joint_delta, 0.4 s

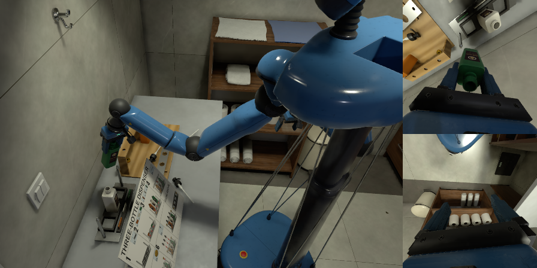R joints 5 -39 143 0 -90 22, 251 -231 959, 24 -2 -97, 45 89 9, 94. L joints 41 37 88 0 -107 -38, 534 607 1112, 24 21 -95, -8 98 20, 49. Torso joints 775. Base. Camera -352 888 1979, 56 -49 -67, -64 -77 2

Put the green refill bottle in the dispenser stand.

L534535307502546737488
